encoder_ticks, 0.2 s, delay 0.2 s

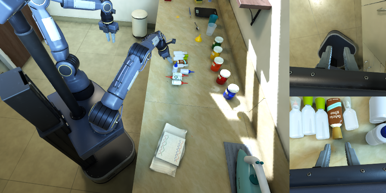R joints -28 77 -6 41 -46 63 81, 701 -1 875, 42 -32 -85, -60 -80 0, 31. L joints -30 5 -26 106 -19 72 40, 379 253 1039, 0 -1 -100, 50 -87 1, 26. Torso joints 487. Camera -21 -589 1706, 36 44 -82, 79 -62 2
1729,2924,1974,2511,1525,2764,2973,31,1709,2101,1750,3254,1836,2866,2498,26,487

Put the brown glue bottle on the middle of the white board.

1759,2958,1976,2458,1527,2757,2936,31,1709,2100,1750,3254,1836,2866,2498,26,487
